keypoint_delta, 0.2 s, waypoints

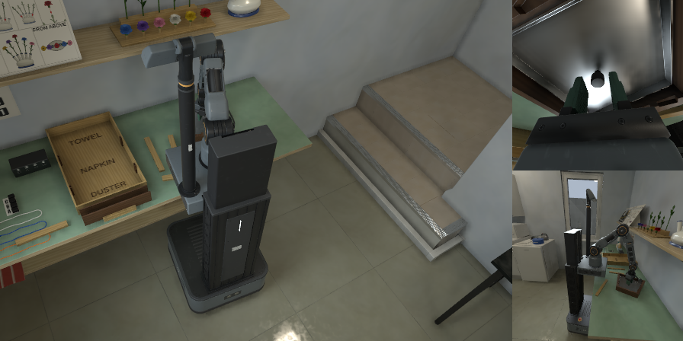R -106 1485 1551, -1 100 1, 97 1 -24, 36. Base. Camera 1534, 8 77 63, 99 -11 0

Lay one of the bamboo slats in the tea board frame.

R500466500 B500500500
